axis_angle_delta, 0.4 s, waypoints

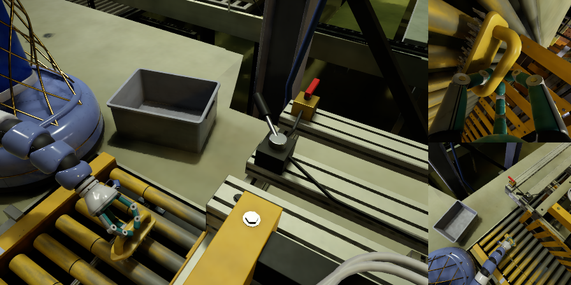R 724 -167 173, 81 0 -59, 59 -1 81, 19, tips 0 -20 147, 13 9 145, -13 10 145. Camera 1136 -443 935, -36 63 -69, 86 52 2

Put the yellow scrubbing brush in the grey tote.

position: -1.1 4.3 7.0; rotation: -0.05 -0.99 0.14 0.1; gripper: 0.4; thumb: 0.0 0.8 -0.3; index: -0.2 -0.5 -0.1; middle: 0.1 -0.5 -0.1
